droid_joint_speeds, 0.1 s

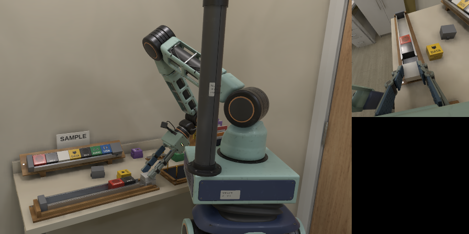R joints -55 58 -43 129 91 82 1, 271 272 885, -34 65 -68, 88 47 1, 41. Torso joints 418. Base. Camera -761 277 1349, 97 -9 -23, -8 -100 4

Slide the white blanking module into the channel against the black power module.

[-0.18, -0.06, 0.09, 0.05, 0.16, -0.10, 0.10, 0.77, 0.001, 0.000, 0.000, 0.00]
